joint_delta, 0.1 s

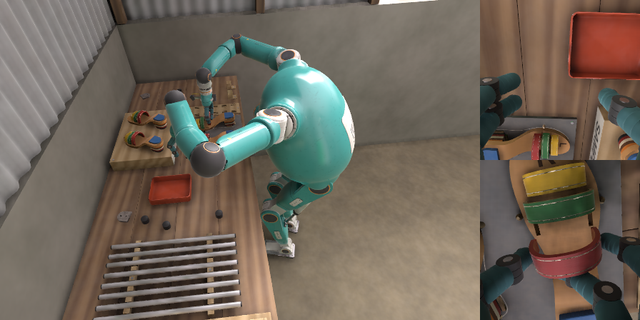R joints 104 57 -77 112 -90 84 -23, 452 -104 70, 0 0 -100, 20 -98 0, 34, tips 0 -33 145, 12 43 147, -12 -7 142. L joints 117 98 -78 127 -70 90 74, 385 294 200, -1 0 -100, 95 32 -1, 73, tips 0 46 145, 12 -44 146, -12 -44 147. Torso joints 405. Base. Camera -45 1010 956, 21 -67 -71, -97 -25 -4

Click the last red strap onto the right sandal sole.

R498491496487491499501485t500511498i500483498m500501500 L500500500499500500499499t500500500i500500500m500500500 B500500500
